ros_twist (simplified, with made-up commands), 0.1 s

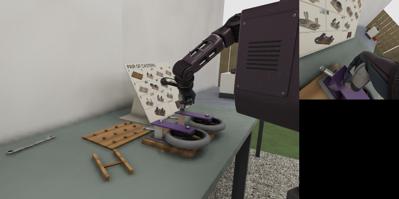R 499 -52 78, 0 0 -100, 71 -71 0, 4, tips 14 26 91, 15 47 92, 5 38 53, -8 36 47, -18 35 43. Base. Camera -223 436 307, 89 -41 -21, -41 -91 1

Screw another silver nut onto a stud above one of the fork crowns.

twist: {linear: {x: 0.001, y: 0.001, z: 0.003}, angular: {x: 0.00, y: 0.00, z: 0.00}}
gripper: {position: 0.000}
thumb: {thumb_x: -0.004, thumb_y: -0.044, thumb_z: 0.017}
index: {index_x: -0.007, index_y: 0.046, index_z: 0.025}
middle: {middle_x: 0.000, middle_y: 0.000, middle_z: 0.000}
ring: {ring_x: 0.000, ring_y: 0.000, ring_z: 0.000}
little: {little_x: 0.000, little_y: 0.000, little_z: 0.000}
cmd_vel: {linear: {x: 0.000, y: 0.000}, angular: {z: 0.00}}
